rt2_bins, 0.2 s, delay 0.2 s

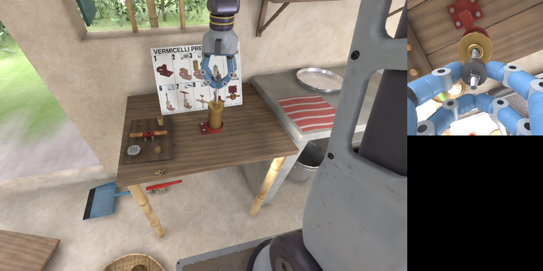R 794 23 286, 1 1 -100, -39 -92 -1, 20, tips 19 -18 147, 18 18 147, -18 6 143, -18 -6 143. Camera 309 173 568, 68 -15 -72, -21 -98 0

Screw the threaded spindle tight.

0 132 131 128 130 128 63 245 128 128 128 128 128 128 128 128 128 128 128 128
